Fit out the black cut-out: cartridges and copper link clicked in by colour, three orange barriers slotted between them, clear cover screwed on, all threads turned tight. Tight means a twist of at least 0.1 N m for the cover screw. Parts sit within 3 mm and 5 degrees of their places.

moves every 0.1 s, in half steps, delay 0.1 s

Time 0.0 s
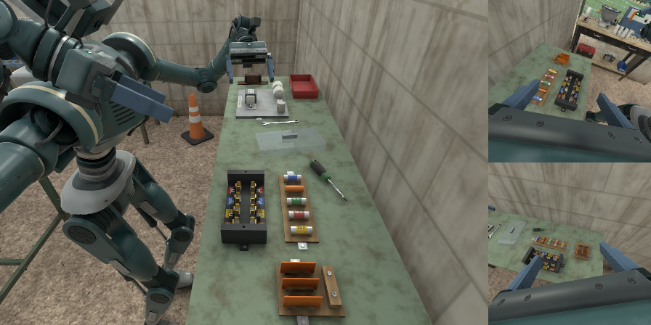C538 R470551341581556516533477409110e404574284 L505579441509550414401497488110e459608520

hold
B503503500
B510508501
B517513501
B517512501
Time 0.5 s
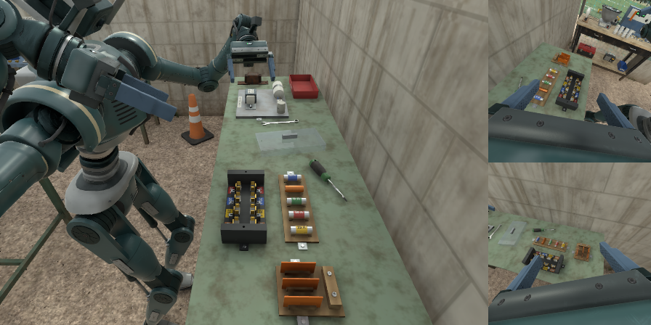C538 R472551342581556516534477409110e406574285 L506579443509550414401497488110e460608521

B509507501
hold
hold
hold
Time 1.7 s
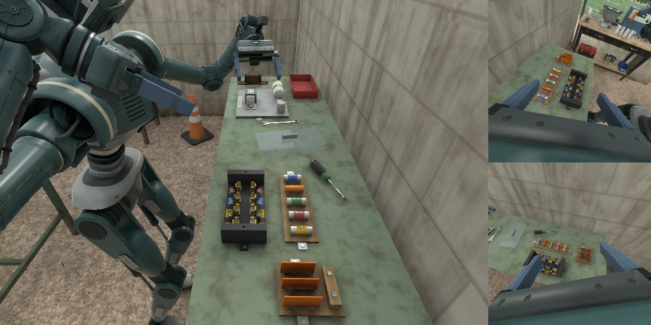C538 R477551345581556517534479408110e411574288 L510579446509550414401497488110e464608524

R520510497511504504500e511512498
R525512497515504506500e519518501
R531516497517506506500e519518501
R537522499519506507500e522518504
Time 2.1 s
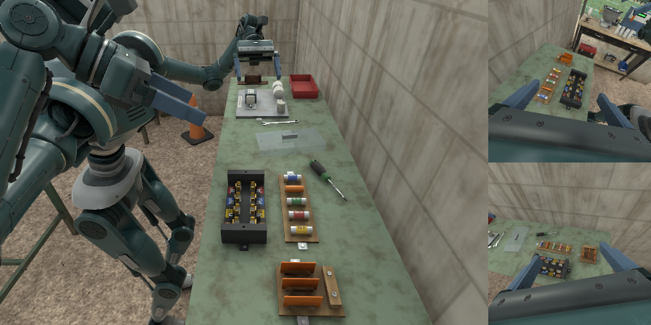C538 R482554345579558520532488406110e413577288 L510579446509550414401497488110e464608524

R540526502520506510500e525522503
R545528504520506510500e530522505
R548534508521508512500e532522506
R553540512521508512500e535520509
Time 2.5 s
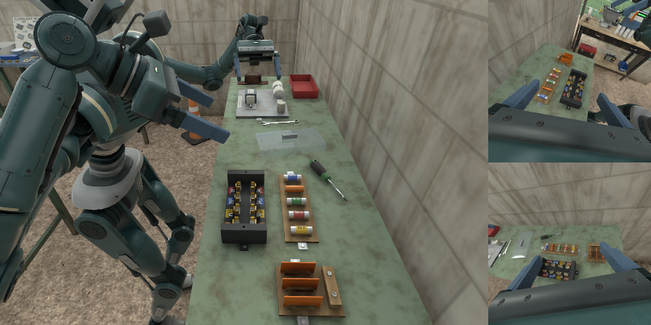C538 R491559345576560524527504404110e418581289 L510579446509550414401497488110e464608524

R556544517520508514500e541520511
R555548523518508513500e541524511
R557552530518508515500e546518515
R558556534515506516500e546518515
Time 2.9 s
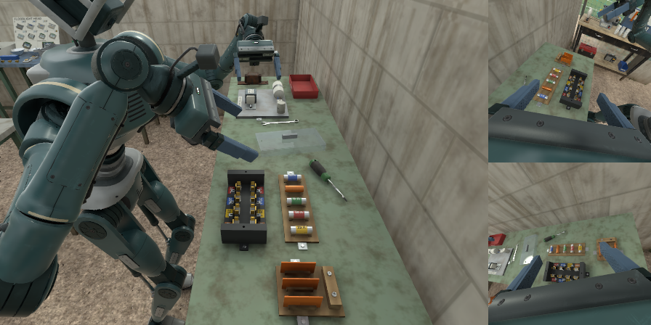C538 R502569349572564529521520404110e426585291 L510579446509550414401497488110e464608524

R557560541513506518500e551510519
R555564546509506516500e549510518
R551566551507506515500e548506520
R546570554503506514500e547502522
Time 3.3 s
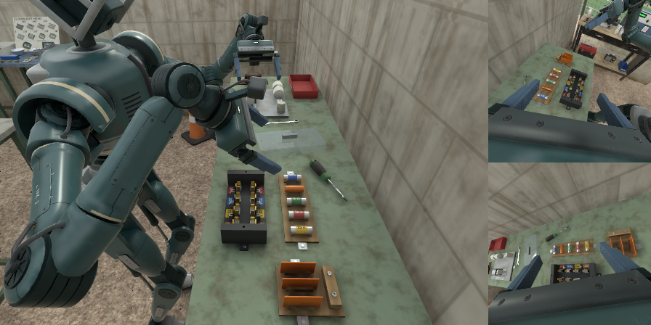C538 R514582358565570531513530406110e437588295 L510579446509550414401497488110e464608524

R542570554499506515500e550498525
R540572553497506514500e551496528
R534570551494506511500e546494526
R528570549490504509500e545490528
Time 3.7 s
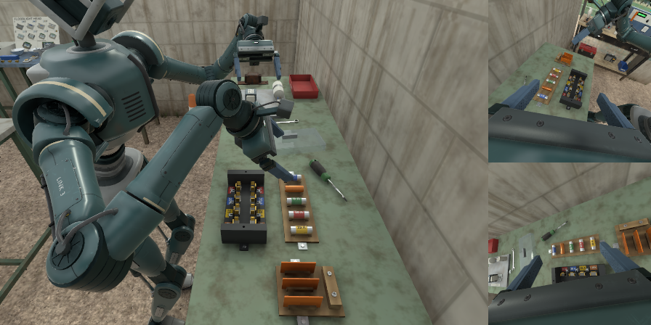C538 R523597369558576528506531405110e447588300 L510579446509550414401497488110e464608524

R524568543488504508500e544484530
R522566538487504506500e541482528
R520562531486504503500e537480527
R516558525486502503500e533478525
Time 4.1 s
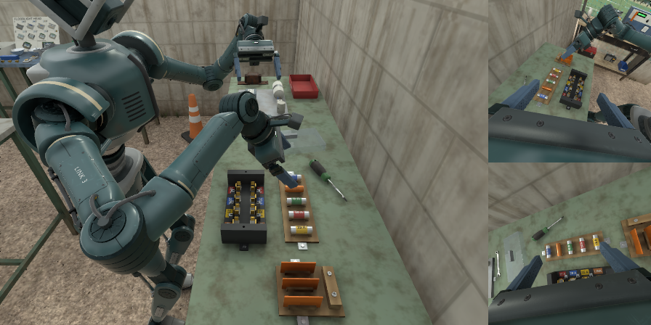C538 R529611378555581519501522403110e456585306 L510579446509550414401497488110e464608524

R516552519485502501500e529480524
R514546514485502499500e526482523
R512542509485502499500e524480522
R509536504485502499500e519484518
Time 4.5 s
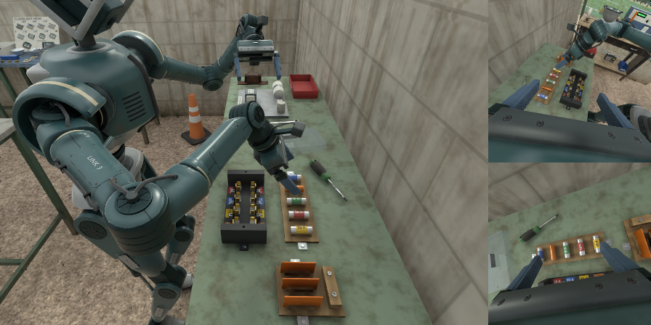C538 R532621381555583510500512401110e463581311 L510579446509550414401497488110e464608524

R510530502488502498500e517484517
R509524499490502498500e515486516
R507522498490502498500e511488511
R505514498493500497500e509488510
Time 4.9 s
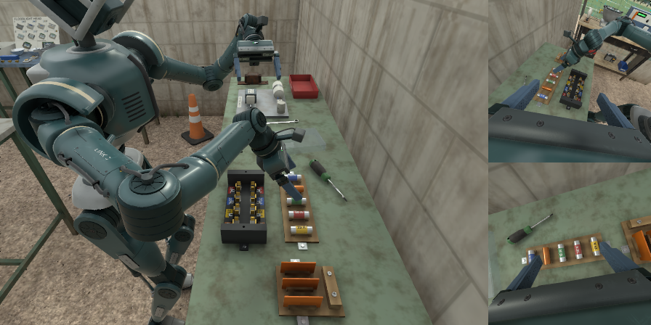C538 R534627381556583501498503400110e466578315 L510579446509550414401497488110e464608524

R503510497496500499500
R501504498498500499500
hold
hold
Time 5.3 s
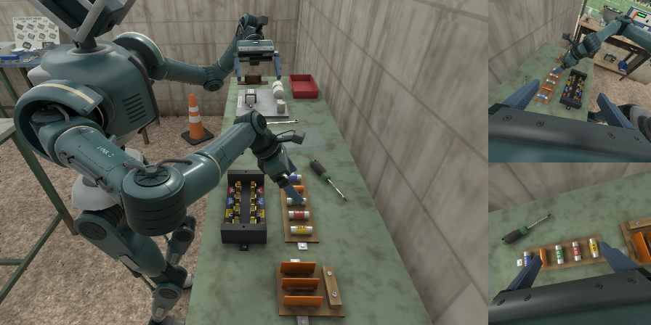C538 R535629381557582499498500400110e468576316 L510579446509550414401497488110e465609524

hold
R500518500500500500460 L500500517
R500538500500500500460 L500500539
R500556500499500502460 L502500569
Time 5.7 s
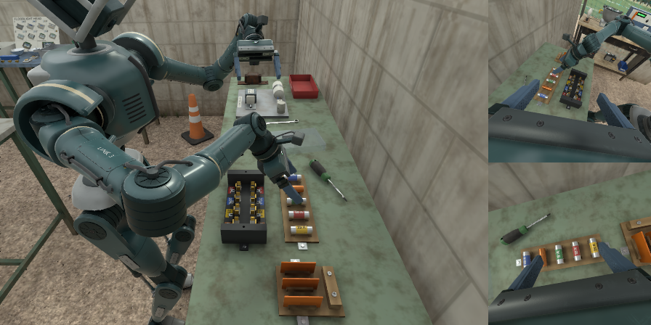C538 R535631381557582499498500400101e468577316 L510579448509550414401497488110e464609525

R500564500500500500460 L503500589
R498560499500500500460 L501500582
R498546499500500500463 L501500554
R500526500 L499502525
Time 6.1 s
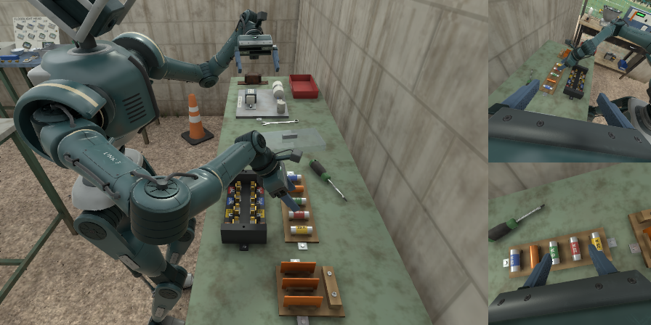C538 R535643381557582499498500400065e468583317 L511579464509550414401497488110e458608532

L501500509
hold
hold
hold
R514508492500502500500e501498503
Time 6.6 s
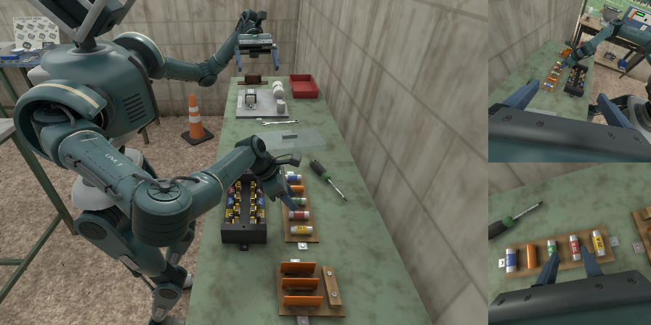C538 R535646381557582499498500400042e468585318 L511579466509550414401497488110e457607533

R526518486e505500508
R525524486499502497500
R514526492
R506534496
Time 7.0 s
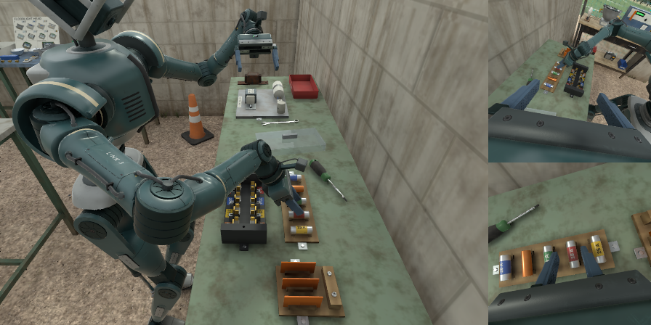C538 R539648379557582498497499400042e468585319 L511579466509550414401497488110e457607533

R502542501
R500532500
R500512500
hold
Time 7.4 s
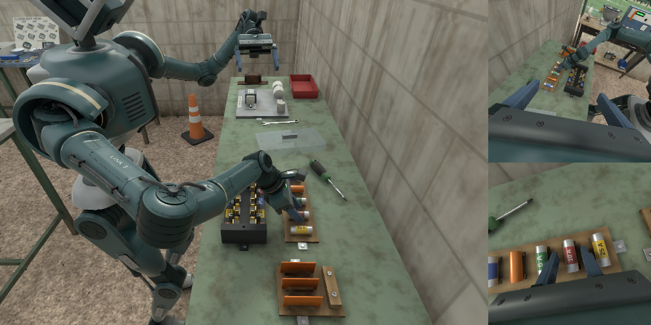C538 R539656379558582497497499400042e469589320 L511579466509550414401497488110e457607533

R498500499502502501460
R500500500502500501460
R500500500500500500460
hold
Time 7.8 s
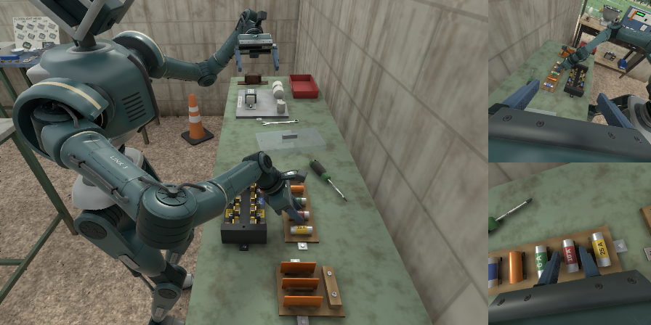C538 R539656378557582498496500400032e468589320 L511579466509550414401497488110e457607533

hold
hold
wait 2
R500492500
R500482500
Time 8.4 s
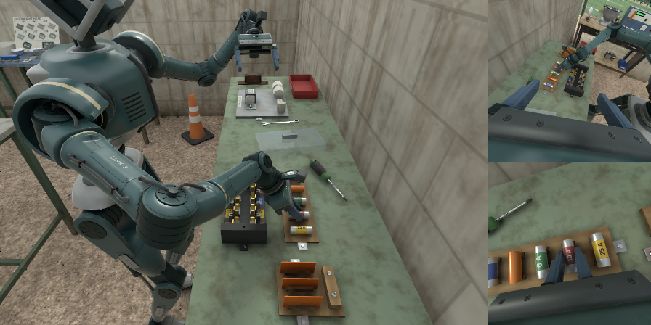C538 R539656378558582498496500400020e468589320 L511579466509550414401497488110e457607533

R502464501
R499448504
R482434514e503466497
R462434528
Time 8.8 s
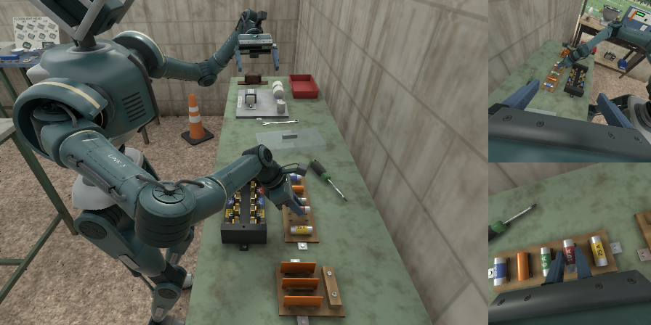C538 R539649379558582498496500400020e468586319 L511579466509550414401497488110e457607533

R438456545
R423484557499498502500
R417498563
R416500564e522506532
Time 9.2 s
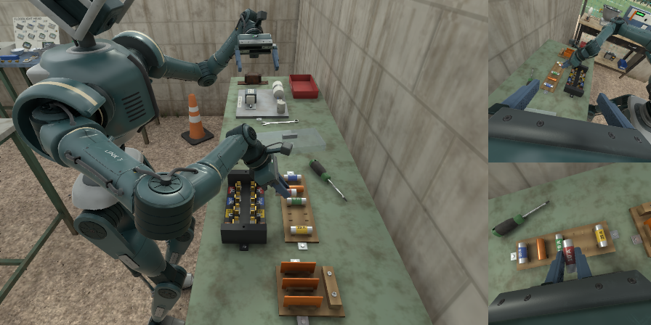C538 R528640387557582498497500400020e469583320 L511579466509550414401497488110e457607533

R415500562e526504540
R417500561
R426510555
R437520547
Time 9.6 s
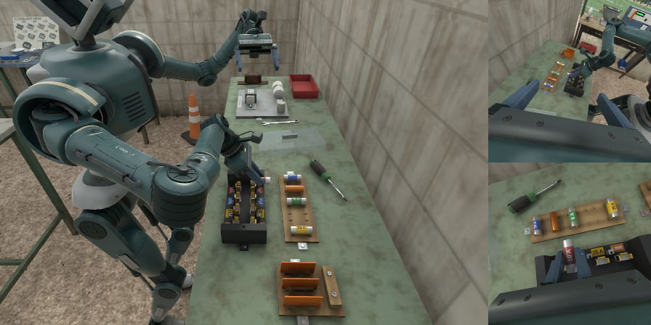C538 R510640400557582498497500400020e474584327 L511579466509550414401497488110e457607533

R462528528
R484528513502498501500
R497520503
hold
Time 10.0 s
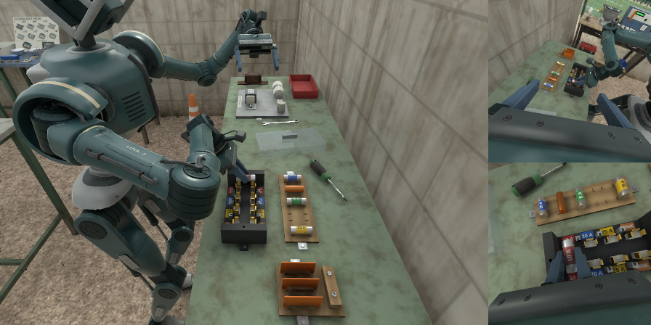C538 R502645407557582498498500400020e477589334 L511579466509550414401497488110e457607533

hold
hold
hold
R500510500498502499500
R501522503499504497500
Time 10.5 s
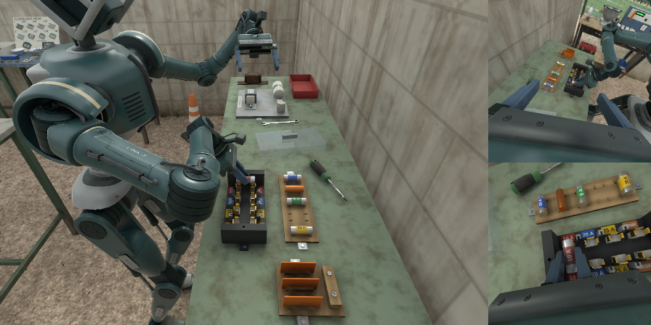C538 R502646407557582499498500400020e477590334 L511579466509550414401497488110e457607533

R500530504
R499530502
R500532500
R500538500499500502500
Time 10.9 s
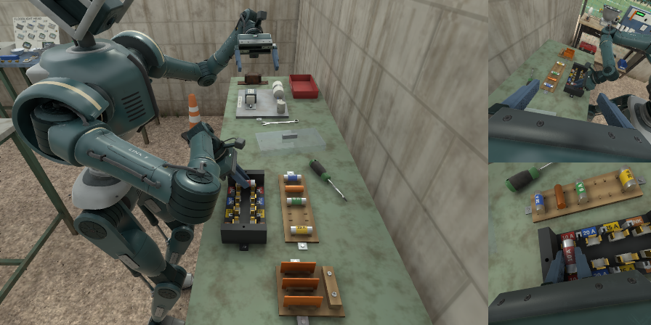C538 R502650407559581498496500400020e477593335 L510579466509550414401497488110e457607533

R500536500
hold
R500512500e502496501
R498500499
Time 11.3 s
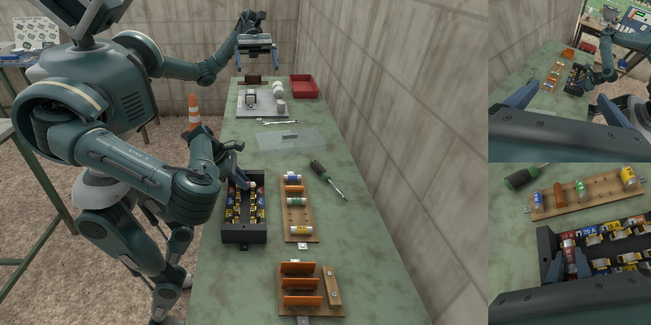C538 R502652407559580497496499400020e476594336 L510579466509550414401497488110e457607533

R498498499
hold
hold
hold
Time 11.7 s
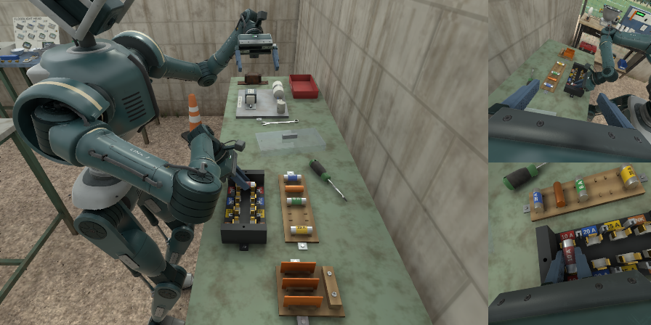C538 R502652407559581497496499400020e477593336 L511579466509550414401497488110e457607533

R498498499499500502510
R498498499499500502504
R499498502
R500490506
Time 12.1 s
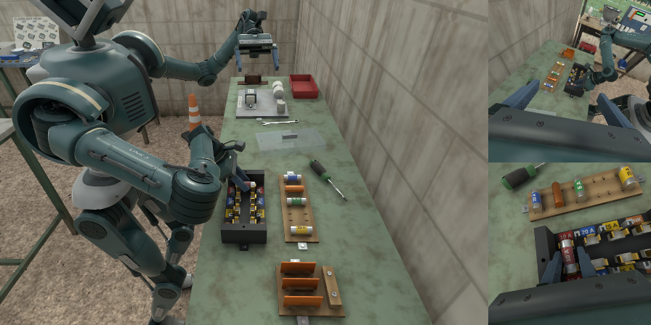C538 R502652407558581497496499400030e477593336 L511579466509550414401497488110e457607533

R500480504
R500460504
R506450502500500500518
R534454511
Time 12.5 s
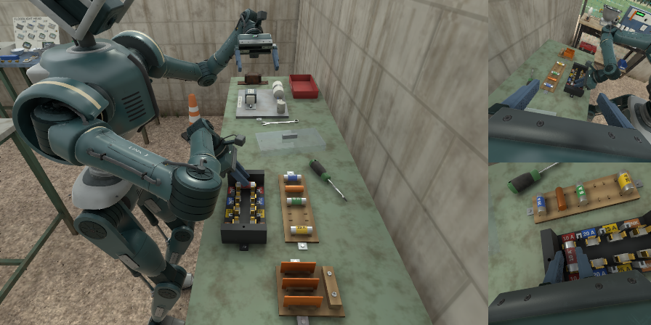C538 R502646408558581497496499400025e477591336 L511579466509550414401497488110e457607533

R567468521
R591484530e516480532
R601496534e516486536
R602500536501500498500e516492542
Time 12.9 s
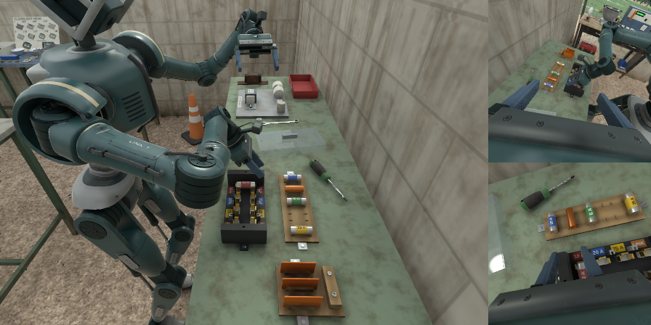C538 R516641412558582497496499400042e479587339 L511579466509550414401497488110e457607533

R600506535
R588516529
R571528522501500498500
R540534513
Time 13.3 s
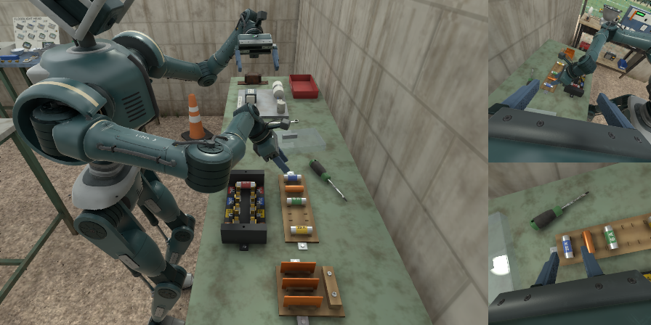C538 R535643418558581497496499400042e482586348 L511579466509550414401497488110e457607533

R517536506
R502524501
hold
hold
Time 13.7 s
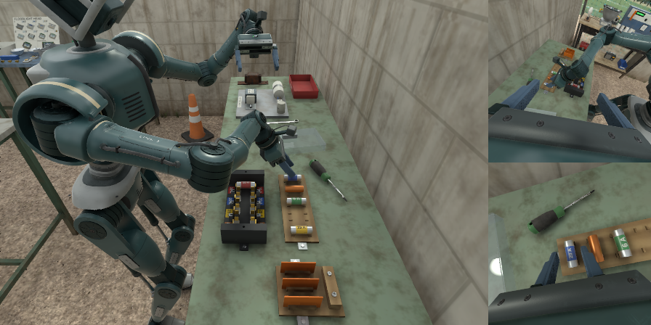C538 R539648420559581497496499400042e482590352 L511579466509550414401497488110e457607533

R500500500
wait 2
R506514500
R513530500
R510540502500498500500
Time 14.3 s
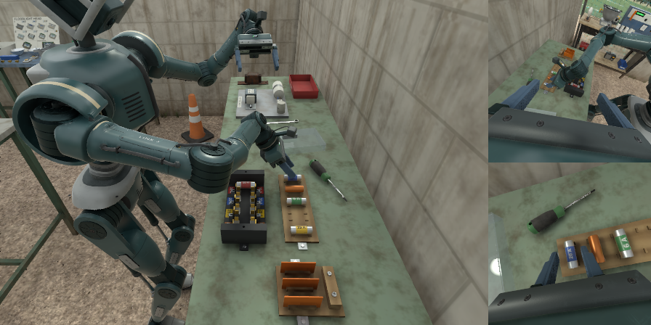C538 R540650420559581497496499400042e482590352 L511579466509550414401497488110e457607533

R504536501
R500522500
hold
R500502500
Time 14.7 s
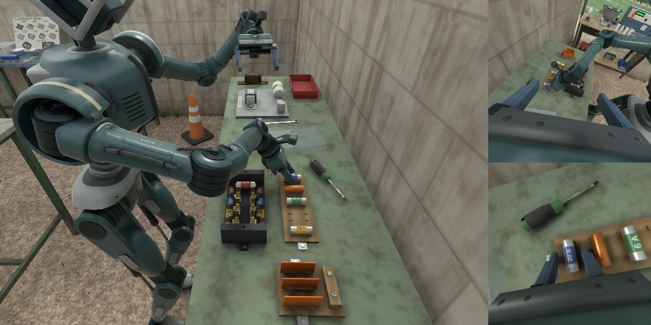C538 R541656420559581498497499400042e482594353 L511579466509550414401497488110e457607533

R500502500500500500460
R500500500500500500460
R500500500500500500460
hold
hold
